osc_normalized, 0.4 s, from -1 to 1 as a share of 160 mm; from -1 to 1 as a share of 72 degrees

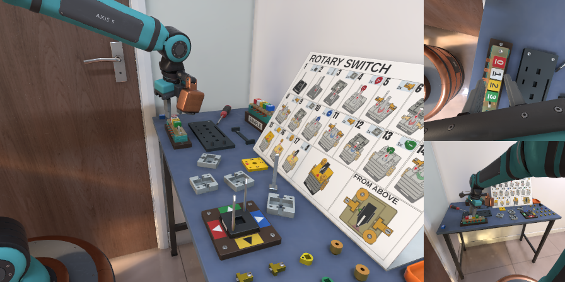R 515 305 867, -3 26 -96, 84 53 12, 36. Camera 487 -516 1119, 17 90 -40, 98 -19 0

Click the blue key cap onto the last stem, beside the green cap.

[-0.108, 0.482, -0.026, 0.012, 0.054, -0.222, 0.35]
